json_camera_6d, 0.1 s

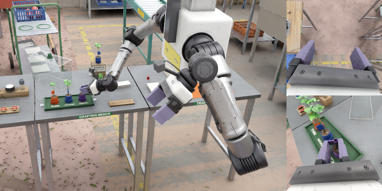R -346 -34 1862, -91 20 37, 24 -49 84, 22. L 37 36 912, -72 66 21, -15 -45 88, 94. Camera 1020, 5 -86 -51
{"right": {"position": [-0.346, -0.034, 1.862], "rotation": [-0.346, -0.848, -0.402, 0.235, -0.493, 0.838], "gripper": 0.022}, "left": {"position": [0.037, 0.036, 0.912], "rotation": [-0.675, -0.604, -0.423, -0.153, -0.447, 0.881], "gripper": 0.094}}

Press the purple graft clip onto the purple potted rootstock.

{"right": {"position": [-0.346, -0.032, 1.863], "rotation": [-0.346, -0.848, -0.402, 0.235, -0.493, 0.838], "gripper": 0.016}, "left": {"position": [0.037, 0.036, 0.912], "rotation": [-0.675, -0.604, -0.423, -0.152, -0.447, 0.882], "gripper": 0.094}}
